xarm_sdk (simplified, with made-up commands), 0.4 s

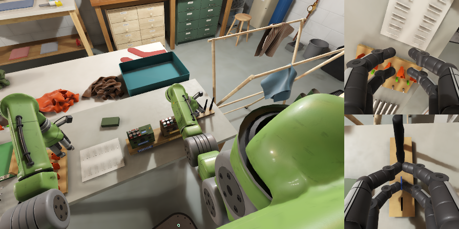R 511 -497 902, -10 -61 -79, -99 17 0, 0, tips 18 -5 146, 18 8 146, -18 7 147, -18 -8 146. L 587 162 1019, 0 0 -100, -98 -18 0, 19, tips 18 18 146, 18 -17 146, -18 -18 147, -18 17 147. Base. Camera 98 -42 1619, 52 -34 -79, -54 -84 0
right.set_servo_cartesian([511.4, -496.7, 901.8, -179.8, -38.1, -99.8])
right.set_gripper_position(0)
right.move_thumb(18.5, -5.0, 146.1)
right.move_index(18.4, 7.5, 146.2)
right.move_middle(-18.4, 6.6, 146.6)
right.move_ring(-18.4, -7.8, 146.3)
left.set_servo_cartesian([586.8, 162.3, 1019.1, -179.9, -0.2, -79.5])
left.set_gripper_position(127)
left.move_thumb(18.4, 17.6, 146.5)
left.move_index(18.4, -17.3, 146.5)
left.move_middle(-18.4, -17.8, 146.7)
left.move_ring(-18.4, 17.2, 146.7)
base.move(0.0, 0.0, 0.0)

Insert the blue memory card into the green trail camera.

right.set_servo_cartesian([507.7, -471.1, 981.1, -179.7, -38.1, -99.8])
right.move_thumb(18.5, -2.1, 145.3)
right.move_index(18.4, 3.1, 144.2)
right.move_middle(-18.4, 0.7, 144.5)
right.move_ring(-18.4, -2.9, 144.5)
left.set_servo_cartesian([586.6, 162.3, 1019.2, -179.9, -0.2, -79.5])
left.set_gripper_position(131)
left.move_thumb(18.4, 17.7, 146.5)
left.move_index(18.4, -16.8, 146.6)
left.move_middle(-18.4, -17.4, 146.7)
left.move_ring(-18.4, 17.5, 146.8)
